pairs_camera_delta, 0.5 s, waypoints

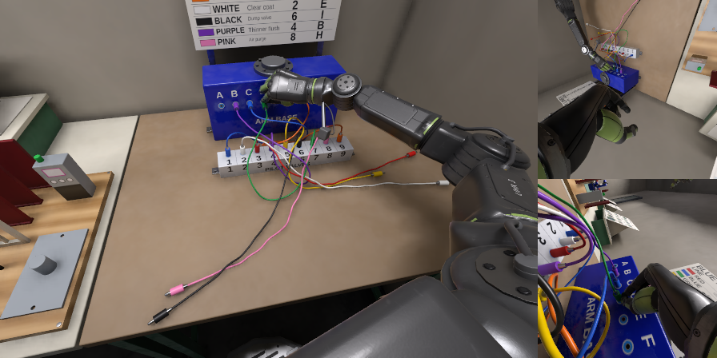R -7 -221 678, -48 -9 87, -85 -18 -49, 0, tips 13 42 124, 17 51 126, 6 44 70, -10 41 61, -21 40 56. L -416 -286 280, -37 -15 92, -84 -37 -40, 14, tips 15 -26 124, 15 -68 126, 6 -43 74, -10 -40 66, -21 -39 60. Base. Head -26 49. Camera 505, 0 -66 -75

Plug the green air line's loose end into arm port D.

R: position x=+4 y=+3 z=-9 rotation rx=+0.0 ry=+0.0 rz=+0.0 grip=+10 thumb thumb_x=+2 thumb_y=-15 thumb_z=+0 index index_x=-2 index_y=+18 index_z=+1 middle middle_x=+0 middle_y=+0 middle_z=+4 ring ring_x=+0 ring_y=+0 ring_z=+3 little little_x=+1 little_y=-1 little_z=+4 | L: position x=+0 y=+0 z=-1 grip=-1 thumb thumb_x=+1 thumb_y=+1 thumb_z=+0 index index_x=+0 index_y=+0 index_z=+0 middle middle_x=+0 middle_y=+0 middle_z=-1 ring ring_x=+0 ring_y=+0 ring_z=+0 little little_x=+0 little_y=+0 little_z=+0 | base forward=+0 left=+0 turn_left=+0.0 | head pan=+0.1 tilt=+0.0
